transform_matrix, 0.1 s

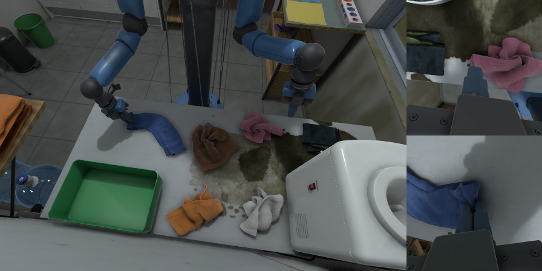R 407 -252 782, -5 29 -96, 17 -94 -29, 6. L 375 431 953, 18 18 -97, -15 -97 -20, 0. Base. Camera 823 145 1540, -45 -5 -89, -14 99 2
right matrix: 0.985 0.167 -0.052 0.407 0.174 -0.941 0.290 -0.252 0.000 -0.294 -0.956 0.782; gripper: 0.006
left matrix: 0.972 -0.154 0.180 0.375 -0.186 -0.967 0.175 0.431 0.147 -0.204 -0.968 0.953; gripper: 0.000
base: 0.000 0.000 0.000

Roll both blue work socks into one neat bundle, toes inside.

right matrix: 0.985 0.172 -0.027 0.406 0.174 -0.972 0.161 -0.247 0.002 -0.163 -0.987 0.787; gripper: 0.000
left matrix: 0.972 -0.154 0.180 0.375 -0.186 -0.967 0.175 0.432 0.147 -0.203 -0.968 0.953
